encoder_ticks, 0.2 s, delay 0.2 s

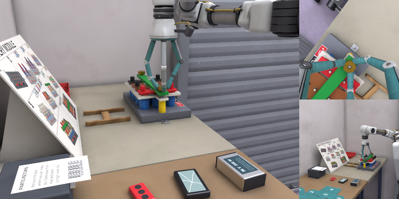R joints 95 78 -71 139 103 -102 55, 419 -314 109, 0 0 -100, 99 14 0, 20, tips 0 -15 198, 15 6 198, -14 11 199. Torso joints 251. Base. Camera 709 389 320, -31 -90 -31, -94 33 -1
3131,2932,1243,3632,3215,889,2671,20,0,-15,198,15,6,198,-14,11,199,251,0,0,2048

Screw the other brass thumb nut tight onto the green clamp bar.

3130,2932,1246,3630,3217,889,2822,20,0,6,190,-22,2,183,13,-18,183,251,0,0,2048
